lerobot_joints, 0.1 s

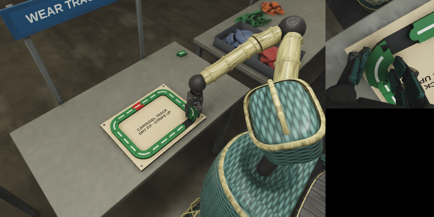R joints 143 58 27 138 -83 -62 -66, 491 -288 62, 0 0 -100, 77 63 0, 51. Torso joints 636. Base. Camera 83 425 1090, 42 -47 -78, -75 -67 0
{"j1.pos": 142.7, "j2.pos": 58.4, "j3.pos": 27.4, "j4.pos": 138.2, "j5.pos": -83.0, "j6.pos": -62.4, "j7.pos": -65.6, "grip.pos": 45, "t1.pos": 635.6, "forward.pos": 0.0, "left.pos": 0.0, "turn_left.pos": 0.0}

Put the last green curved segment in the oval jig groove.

{"j1.pos": 142.5, "j2.pos": 58.3, "j3.pos": 27.3, "j4.pos": 138.3, "j5.pos": -83.2, "j6.pos": -62.2, "j7.pos": -65.2, "grip.pos": 38, "t1.pos": 635.6, "forward.pos": 0.2, "left.pos": 0.0, "turn_left.pos": 0.0}
